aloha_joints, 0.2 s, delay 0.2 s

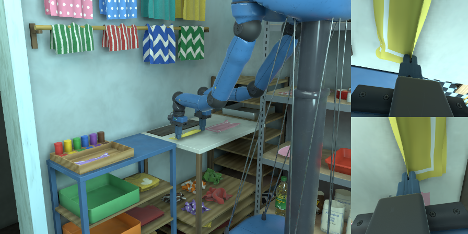R joints -13 23 66 0 -87 -77, 568 -105 754, 3 0 -100, 100 0 3, 2. L joints -12 23 66 0 -87 -78, 568 113 754, 3 0 -100, -100 -1 -3, 2. Torso joints 678. Base. Camera -671 1447 1323, 67 -71 -24, -73 -68 -1
[-0.212, 0.396, 1.152, -0.008, -1.514, -1.353, 0.02, -0.225, 0.402, 1.144, -0.006, -1.511, -1.347, 0.02, 0.678, 0.000, 0.000, 0.000]

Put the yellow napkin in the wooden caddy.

[-0.219, 0.332, 1.318, -0.023, -1.547, -1.346, 0.05, -0.232, 0.341, 1.304, -0.021, -1.547, -1.341, 0.00, 0.678, 0.000, 0.000, 0.000]
